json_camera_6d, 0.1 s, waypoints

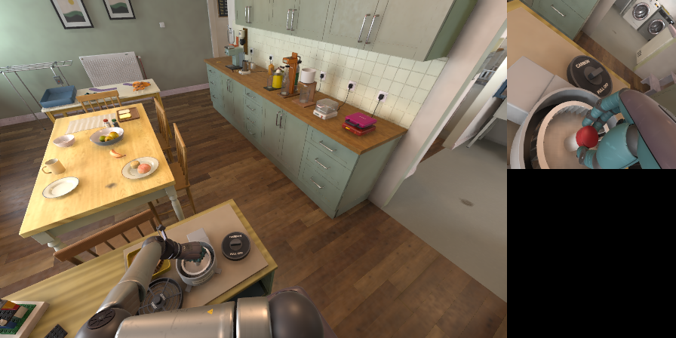R -259 393 894, 0 76 65, 90 -29 33, 25, tips 15 25 124, 24 65 126, 6 65 126, -10 40 66, -21 39 59. Base. Camera 1765, 0 -76 -65
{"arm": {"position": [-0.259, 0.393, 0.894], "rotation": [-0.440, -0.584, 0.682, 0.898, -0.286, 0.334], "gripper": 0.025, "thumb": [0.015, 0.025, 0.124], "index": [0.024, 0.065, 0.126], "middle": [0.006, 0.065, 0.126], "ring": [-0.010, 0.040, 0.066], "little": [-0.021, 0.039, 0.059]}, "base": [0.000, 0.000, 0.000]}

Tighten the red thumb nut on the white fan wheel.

{"arm": {"position": [-0.259, 0.393, 0.894], "rotation": [-0.278, -0.626, 0.728, 0.961, -0.175, 0.215], "gripper": 0.007, "thumb": [0.017, 0.046, 0.118], "index": [0.022, 0.053, 0.122], "middle": [0.006, 0.057, 0.122], "ring": [-0.010, 0.040, 0.063], "little": [-0.021, 0.040, 0.057]}, "base": [0.000, 0.000, 0.000]}
